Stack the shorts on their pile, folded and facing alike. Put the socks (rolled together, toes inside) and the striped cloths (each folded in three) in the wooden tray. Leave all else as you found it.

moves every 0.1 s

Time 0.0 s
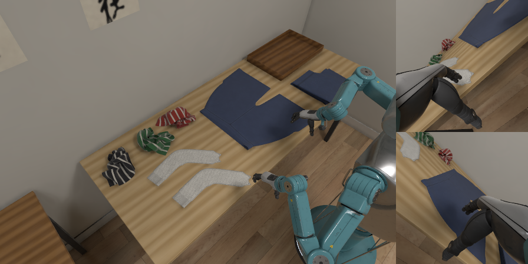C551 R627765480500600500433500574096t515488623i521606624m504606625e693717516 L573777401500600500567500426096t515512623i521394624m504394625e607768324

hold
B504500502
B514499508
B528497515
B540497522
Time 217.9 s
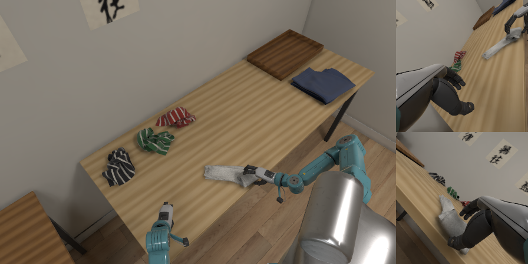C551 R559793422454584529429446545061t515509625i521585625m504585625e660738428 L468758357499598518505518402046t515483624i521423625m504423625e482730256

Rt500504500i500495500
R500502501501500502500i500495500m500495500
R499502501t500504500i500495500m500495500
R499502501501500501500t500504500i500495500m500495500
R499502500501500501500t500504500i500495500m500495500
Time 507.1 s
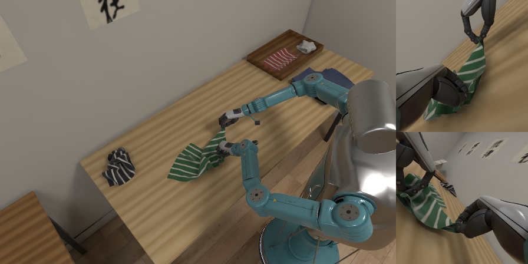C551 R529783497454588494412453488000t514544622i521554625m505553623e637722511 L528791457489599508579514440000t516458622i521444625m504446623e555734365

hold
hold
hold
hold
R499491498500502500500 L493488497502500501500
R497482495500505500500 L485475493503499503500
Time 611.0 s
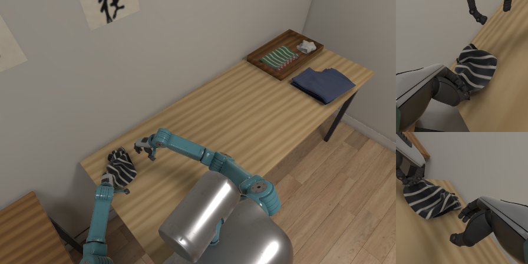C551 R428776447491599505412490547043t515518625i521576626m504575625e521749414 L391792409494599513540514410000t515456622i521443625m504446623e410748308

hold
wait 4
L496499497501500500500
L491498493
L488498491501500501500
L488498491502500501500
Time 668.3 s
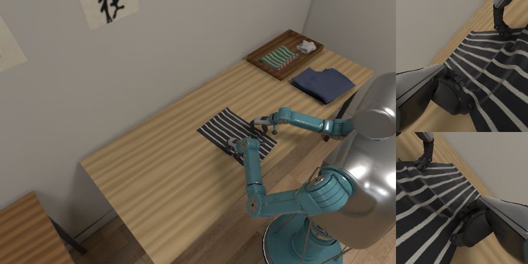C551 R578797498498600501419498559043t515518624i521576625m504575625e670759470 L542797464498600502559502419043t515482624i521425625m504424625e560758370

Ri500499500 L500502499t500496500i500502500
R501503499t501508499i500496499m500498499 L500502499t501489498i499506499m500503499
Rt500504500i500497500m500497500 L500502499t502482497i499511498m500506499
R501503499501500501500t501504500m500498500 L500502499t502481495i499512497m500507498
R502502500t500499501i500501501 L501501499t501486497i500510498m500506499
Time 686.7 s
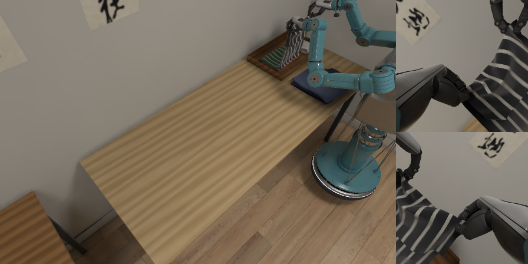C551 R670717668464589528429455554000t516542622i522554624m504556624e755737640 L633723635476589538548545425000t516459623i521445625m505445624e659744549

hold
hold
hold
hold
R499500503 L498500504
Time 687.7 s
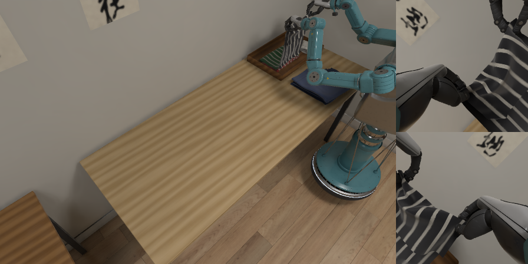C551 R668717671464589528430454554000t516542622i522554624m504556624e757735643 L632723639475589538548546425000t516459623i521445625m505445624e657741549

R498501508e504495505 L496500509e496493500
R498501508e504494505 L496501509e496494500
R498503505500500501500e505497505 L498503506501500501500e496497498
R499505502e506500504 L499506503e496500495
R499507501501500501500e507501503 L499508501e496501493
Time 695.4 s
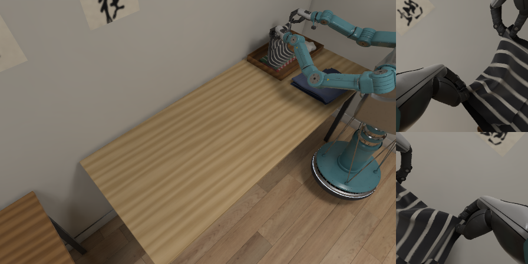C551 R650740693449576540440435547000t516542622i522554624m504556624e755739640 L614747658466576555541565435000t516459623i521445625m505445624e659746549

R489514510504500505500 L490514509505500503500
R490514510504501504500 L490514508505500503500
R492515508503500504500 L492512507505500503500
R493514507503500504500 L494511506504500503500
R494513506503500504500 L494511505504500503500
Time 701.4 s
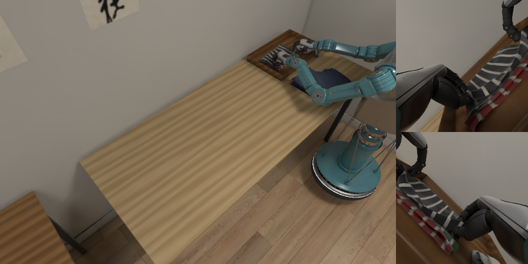C551 R666787677458585533433447552012t515534624i521561625m504561625e774764632 L627787645472585545545553428015t515468624i521438625m504439625e669766536

R500498499499500499500t500496500i500503500m500502500 L501498500499500499500t500503500i500497500m500497500
R500498499499500499500t500494500i500505500m500506500 L501498500499500499500t500505500i500495500m500495500
R500498499499500498500t500498500i500502500m500502500 L501498499498500499500t500501500i500499500m500499500
R500498499t500494500i500505500m500506500 L501498499t500505500i500495500m500495500
R501498498499500499500t500498500i500502500m500502500 L502498499499500499500t500502500i500498500m500498500
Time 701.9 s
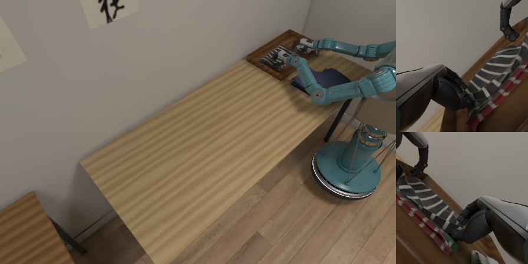C551 R666786676460586531432450553026t515527624i521567625m504567625e773763633 L627786645473586543546550427025t515473624i521433625m504433626e668765536

R502498497499500499500t500496500i500504500m500504500 L503498498498500499500t500505500i500496500m500495500
R504498495498500498500 L504498496498500499500t500502500i500499500m500498500
R504499494498500498500t500496500i500503500m500503500 L505498495498500499500t500503500i500497500m500497500
R505499494498500498500i500502500m500502500 L505499494498500499500
R505499494499500498500t500497500i500502500m500502500 L505499495498500499500t500503500i500497500m500498500
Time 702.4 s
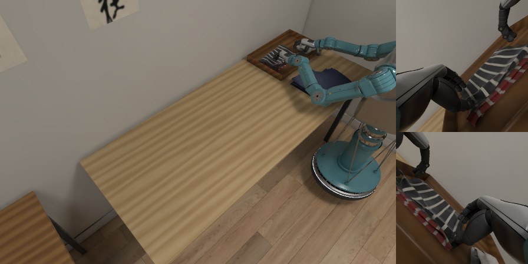C551 R668785674463588529430453555033t515522624i521571625m504571625e774763634 L630786643475588540547547425033t515477624i521429626m504429626e668766535

R505499495499500498500t500497500i500503500m500503500 L505499495498500498500
R504498495498500498500t500498500m500502500 L505499495498500498500t501503500i500498500m500498500
R504497495498500498500t500497500i500503500m500503500 L505497495498500499500
R503490496499499498500 L504490496498500499500t500503500i500498500m500497500
R502483497499500498500t500497500i500502500m500503500 L502483497498500499500t500502500i500498500
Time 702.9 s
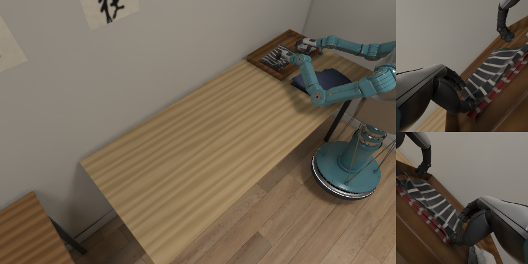C551 R670784671466590527429457555040t515519624i521574625m504575625e776763635 L632784640477590537548543424039t515480624i521427626m504427626e667766533

R501479498498500498500i500502500 L501479499498500499500t500503500i500497500m500497500
R501479497i500502500m500502500 L502479498497500499500t500502500
R504476496499500499500 L505476496t500502500i500498500m500498500
R506473493t501498500i500501500m500501500 L507473493t500502500i500498500m500498500
R507471491i500501500e502492508 L507472492
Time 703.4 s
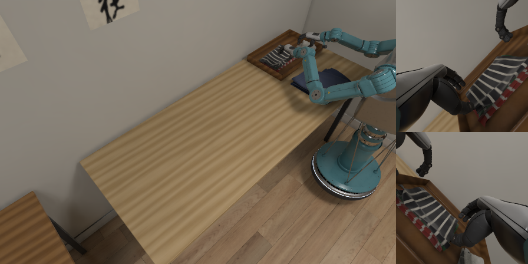C551 R672770668468591525428459556045t515517624i521577625m504577625e775759638 L635770638478591534549541423046t515483624i521423626m504423626e664763535

R507472491i500502500m500501500e502491508 L507472492t500502500e492493499
R507473491t500499500i500501500 L507472492i500499500
R507474493 L507474492
R505484495 L505483495
R502494498
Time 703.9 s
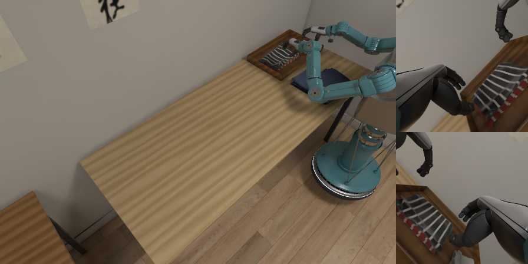C551 R676758665468591525428459556047t515516624i521578625m504578625e775755641 L638758634478591534549541423048t515485624i521422626m504422626e661760535

hold
hold
hold
R512492495499500499500t500498500i500502500m500502500 L505492487499500499500t500502500i500498500m500498500
R524484490498500497500t500497500i500503500m500503500 L509484474497500498500m500497500
R530479487498500497500t500496500i500504500m500504500 L511480467497500498500t500503500i500497500m500496500
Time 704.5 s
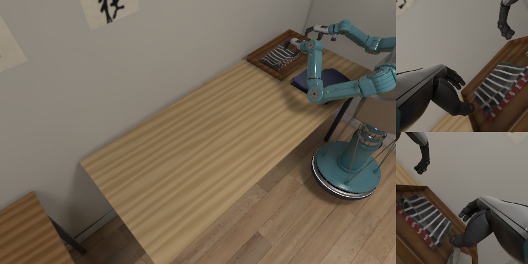C551 R681755663469592524427461557050t515514624i521580625m504580625e778755642 L640755629479592533549539422050t515486624i521421626m504421626e660760533

R530480487497500497500t500498500i500502500m500502500 L511480467496500498500m500498500
R529481487497500496500t500497500i500503500m500503500 L511480467496500497500t500504500i500496500m500497500
R529481487497500496500 L511480468496500497500t500502500i500498500
R530480487497500496500t500496500i500504500m500504500 L510480467496500498500t500504500i500496500m500496500
R530480487497500496500t500498500i500502500m500502500 L511480468496500498500t500502500i500498500m500498500
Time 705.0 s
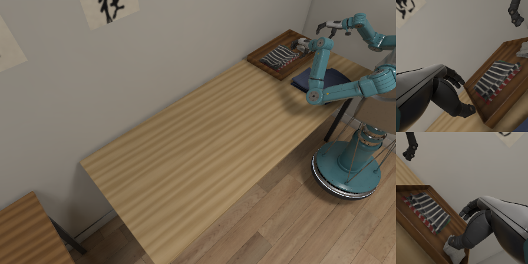C551 R696745656475595519425468558059t515510624i521584625m504584625e783752646 L646745612483595528551532420058t515490624i521417626m504416626e656758528

R530480487497500496500t500496500i500504500m500504500e507488509 L511480468496500498500t501504500i500496500m500496500
R529480487497500497500t500498500i500502500m500502500e507486510 L510480467495500498500i500498500m500498500e488488498
R529480486497500497500t500496500i500504500m500504500e510480514 L511479467495500498500t500504500i500496500m500496500e482481494
R528481487498500496500e513475515 L510481470496500498500t500503500e480477491
R518488492e509481511 L506488481e486483493
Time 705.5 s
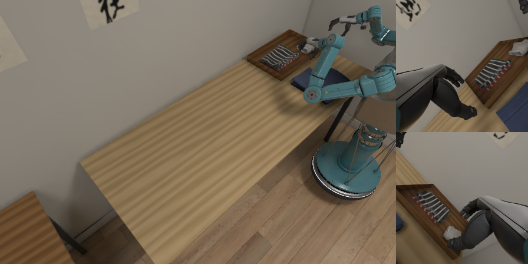C551 R712734649480597516424474559068t515506624i521589625m504589625e788743652 L652735595486597522551526418068t515495624i521412626m504412626e649751525

R507496497 L502496492e494493497
R501500501499500499500t500499500 L500500499499500499500e499498500
R500500501
hold
hold
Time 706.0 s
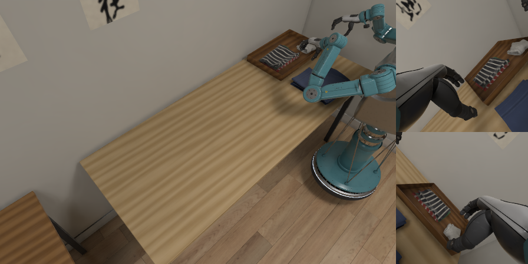C551 R714733648481597515423476559070t515504624i521589625m504589625e789741653 L653733593487597520552524418070t515495624i521411626m504411626e648749524

hold
hold
hold
hold
hold
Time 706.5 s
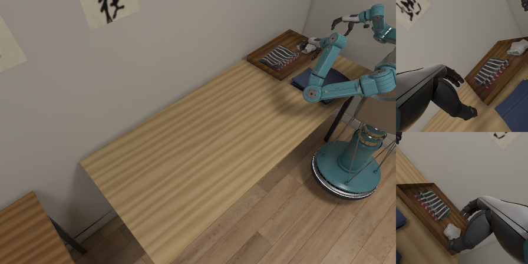C551 R714733649481597515423476559070t515504624i521589625m504589625e789741653 L652733593487597520552524418070t515495624i521411626m504411626e648749524

hold
hold
hold
hold
hold
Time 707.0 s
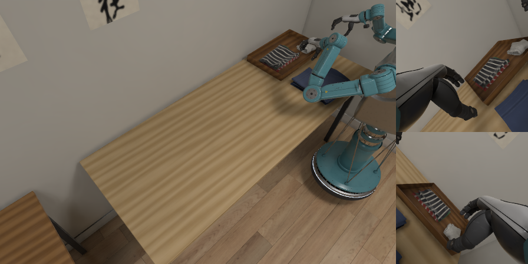C551 R714733649481597515423476559070t515504624i521589625m504589625e789741653 L652733593487597520552524418070t515495624i521411626m504411626e648749524

done
